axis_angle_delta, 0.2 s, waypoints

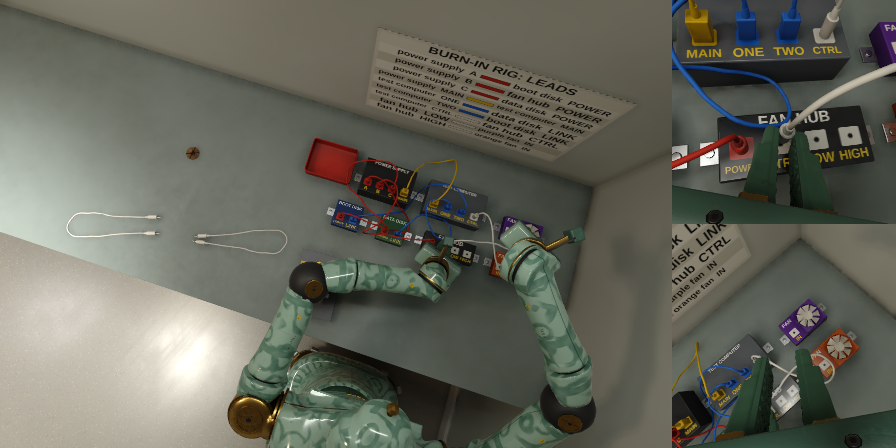R 650 -211 356, 49 -29 -82, -51 -86 0, 20. L 634 -99 67, 61 -20 -77, -31 -95 0, 11. Base. Camera 382 144 1272, 18 5 -98, 31 -95 1

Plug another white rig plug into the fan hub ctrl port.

right position: 0.0 0.0 -0.1; rotation: 0.13 -0.43 0.89 0.6
left position: -0.2 0.0 -0.4; rotation: 0.42 0.91 0.01 0.5; gripper: 0.0
base: 0.0 0.0 0.0
